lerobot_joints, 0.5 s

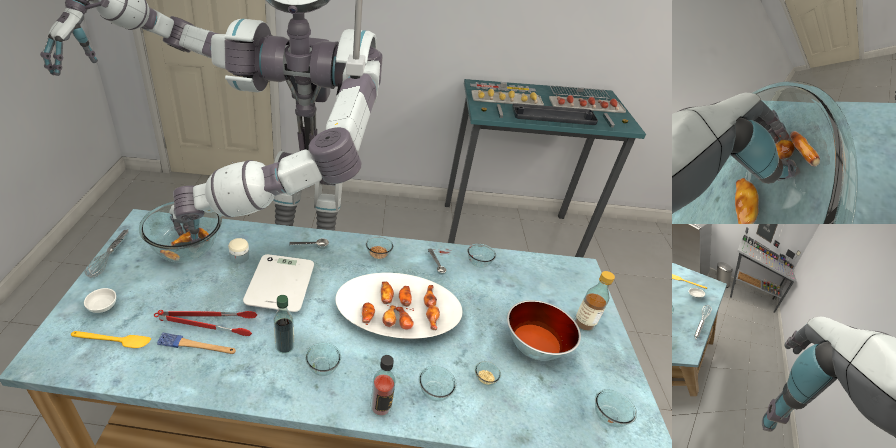R joints 111 131 -67 116 94 -86 5, 192 -740 449, 1 0 -100, 94 -34 1, 119, tips 21 -14 152, 30 130 154, 6 130 155. L joints 92 6 -111 86 126 -47 -69, 471 -255 28, -6 -3 -100, 62 78 -6, 42, tips 22 -27 153, 29 -86 154, 6 -95 155. Torso joints 561. Base. Camera 1605 469 1060, -78 -16 -61, -22 97 3
{"right_j1.pos": 111.0, "right_j2.pos": 130.8, "right_j3.pos": -66.6, "right_j4.pos": 115.9, "right_j5.pos": 94.4, "right_j6.pos": -85.6, "right_j7.pos": 4.6, "right_grip.pos": 100, "right_thumb_x.pos": 21.3, "right_thumb_y.pos": -13.7, "right_thumb_z.pos": 151.9, "right_index_x.pos": 29.9, "right_index_y.pos": 129.6, "right_index_z.pos": 153.6, "right_middle_x.pos": 5.8, "right_middle_y.pos": 130.3, "right_middle_z.pos": 154.5, "left_j1.pos": 92.5, "left_j2.pos": 6.0, "left_j3.pos": -110.9, "left_j4.pos": 86.4, "left_j5.pos": 126.5, "left_j6.pos": -46.9, "left_j7.pos": -68.9, "left_grip.pos": 35, "left_thumb_x.pos": 21.7, "left_thumb_y.pos": -27.5, "left_thumb_z.pos": 153.1, "left_index_x.pos": 29.5, "left_index_y.pos": -85.5, "left_index_z.pos": 154.5, "left_middle_x.pos": 6.0, "left_middle_y.pos": -94.6, "left_middle_z.pos": 154.7, "t1.pos": 560.9, "forward.pos": 0.0, "left.pos": 0.0, "turn_left.pos": 0.0}

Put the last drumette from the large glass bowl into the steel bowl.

{"right_j1.pos": 111.0, "right_j2.pos": 130.8, "right_j3.pos": -66.6, "right_j4.pos": 115.9, "right_j5.pos": 94.4, "right_j6.pos": -85.6, "right_j7.pos": 4.6, "right_grip.pos": 100, "right_thumb_x.pos": 21.2, "right_thumb_y.pos": -13.5, "right_thumb_z.pos": 151.9, "right_index_x.pos": 30.0, "right_index_y.pos": 129.5, "right_index_z.pos": 153.6, "right_middle_x.pos": 5.7, "right_middle_y.pos": 130.2, "right_middle_z.pos": 154.5, "left_j1.pos": 92.3, "left_j2.pos": 6.0, "left_j3.pos": -110.8, "left_j4.pos": 86.3, "left_j5.pos": 126.6, "left_j6.pos": -46.9, "left_j7.pos": -69.0, "left_grip.pos": 29, "left_thumb_x.pos": 21.7, "left_thumb_y.pos": -31.5, "left_thumb_z.pos": 153.3, "left_index_x.pos": 29.5, "left_index_y.pos": -80.9, "left_index_z.pos": 154.7, "left_middle_x.pos": 6.0, "left_middle_y.pos": -94.2, "left_middle_z.pos": 154.7, "t1.pos": 560.8, "forward.pos": -0.1, "left.pos": 0.0, "turn_left.pos": 0.0}
